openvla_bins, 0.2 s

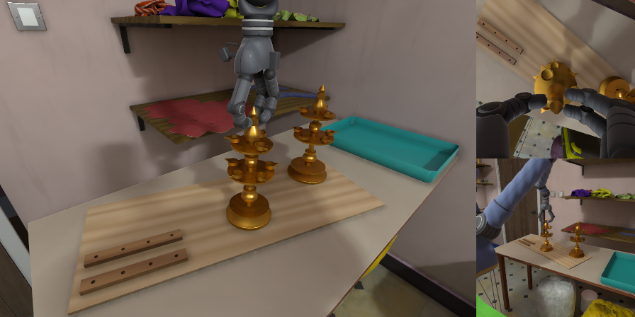R 34 -81 541, -2 87 49, 56 -40 73, 26, tips 0 -25 159, 15 24 160, -15 24 160. Camera 478, 2 -87 -49

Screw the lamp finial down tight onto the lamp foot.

128 128 128 129 63 91 44 128 128 128 128 128 128 128 128 128
